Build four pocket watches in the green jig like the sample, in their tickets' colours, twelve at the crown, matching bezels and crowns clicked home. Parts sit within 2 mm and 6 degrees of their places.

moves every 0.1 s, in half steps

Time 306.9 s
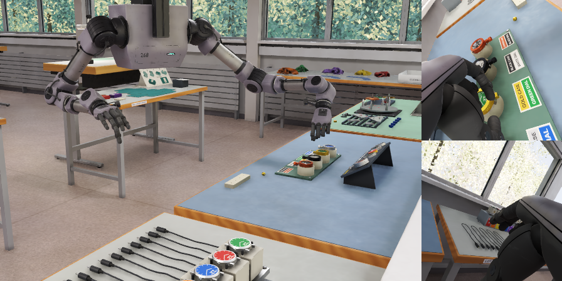C514 R426592641545578458533441426096t515488623i526605624m505606625r484606622l460602603e342574739 L610620729500600500534500594012t516472608i523435609m505456574r489460565l473462559e553565792

L423500420500526500500
L421500420500526500500
L421500420500528502500r500500501
L420500418500528502500
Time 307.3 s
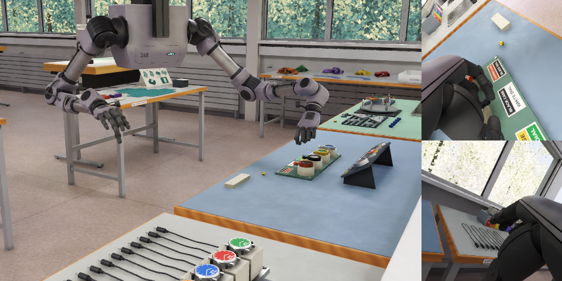C514 R426592641545578457533441426096t515488623i526605624m505606625r484606622l460602603e342574740 L593620712500600500553500585012t516472608i523435609m505456574r489460566l473462559e546572782

L420498416500528500500
L418500416500528500500
L418500416500528500500
L420500418500526500500
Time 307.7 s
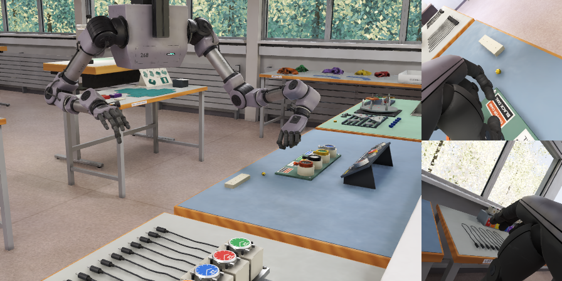C514 R426592641545578457533441426096t515488623i526605624m505606625r484606622l460602603e342574740 L575619693500600500569500572012t516473608i523435609m505456574r489460566l473462559e536578764

L421500420500526500500
L421502422500526502500
L427510427500524502500
L438522434500522500500
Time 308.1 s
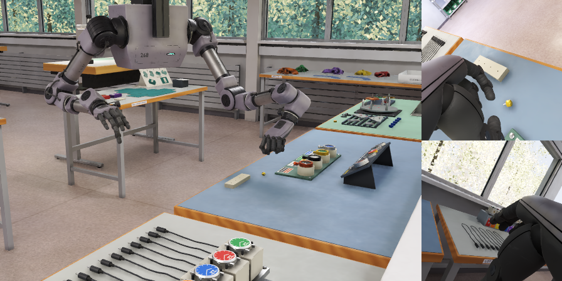C514 R426592641545578457533441426096t515488623i526605624m505606625r484606622l460602603e342574740 L558621676500600500582500558012t516473608i523435609m505456574r489460566l473462559e525578746

L454528453500516500500
L471526471500510500500
L483518484
L495508493500502500500
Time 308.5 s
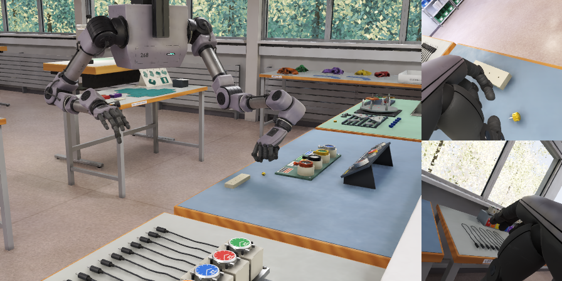C514 R426592641545578457533441426096t515488623i526605624m505606625r484606622l460602603e342574740 L552626670500600500585500552012t516472608i523435609m505456574r489460566l473462559e521575738

hold
hold
hold
L497522506
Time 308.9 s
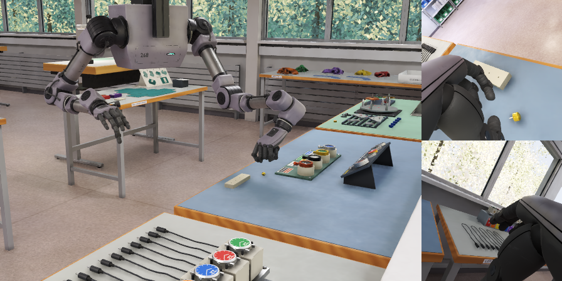C514 R426592641545578458533441426096t515488623i526605624m505606625r484606622l460602603e341574739 L553626670500600500585500552012t516472608i523435609m505456574r489460566l473462559e521575738

L495542512
L493552513
L495548512
L495538508
